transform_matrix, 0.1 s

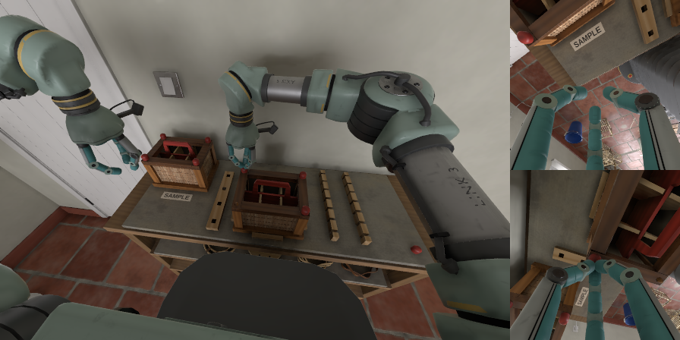R 494 100 190, 0 0 -100, -99 17 0, 0, tips 0 -9 148, 7 4 148, -7 4 148. L 373 385 264, 0 0 -100, 0 -100 0, 26, tips 0 21 147, 18 -11 147, -18 -10 147. Base. Camera 106 14 568, 69 9 -72, 13 -99 0
right matrix: -0.169 -0.986 -0.001 0.494 -0.986 0.169 0.001 0.100 -0.001 0.001 -1.000 0.190; gripper: 0.000; thumb: 0.000 -0.009 0.148; index: 0.007 0.004 0.148; middle: -0.007 0.004 0.148
left matrix: 1.000 0.004 -0.004 0.373 0.004 -1.000 0.002 0.385 -0.004 -0.002 -1.000 0.264; gripper: 0.026; thumb: 0.000 0.021 0.147; index: 0.018 -0.011 0.147; middle: -0.018 -0.010 0.147
base: 0.000 0.000 0.000

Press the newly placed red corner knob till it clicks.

right matrix: -0.169 -0.986 -0.001 0.495 -0.986 0.169 0.001 0.101 -0.001 0.002 -1.000 0.186; thumb: 0.000 -0.004 0.145; index: 0.000 0.000 0.144; middle: 0.001 0.000 0.144
